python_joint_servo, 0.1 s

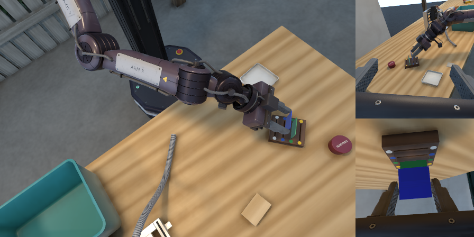R joints 55 21 -45 59 -40 -22 52, 766 -76 78, 66 43 -61, -54 84 1, 49. L joints -8 74 27 108 -47 40 -130, 511 286 324, 49 -85 -21, -86 -43 -28, 110. Torso joints 713. Camera 809 -380 682, -38 16 -91, 67 73 -15
right.servo_j([0.960, 0.360, -0.781, 1.034, -0.692, -0.381, 0.903])
right.gripper.move(0.049)
left.servo_j([-0.146, 1.283, 0.479, 1.893, -0.828, 0.698, -2.275])
left.gripper.move(0.110)
torso.move(0.713)

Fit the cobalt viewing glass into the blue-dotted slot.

right.servo_j([0.960, 0.357, -0.784, 1.023, -0.686, -0.375, 0.896])
right.gripper.move(0.043)
left.servo_j([-0.145, 1.284, 0.478, 1.892, -0.827, 0.698, -2.275])
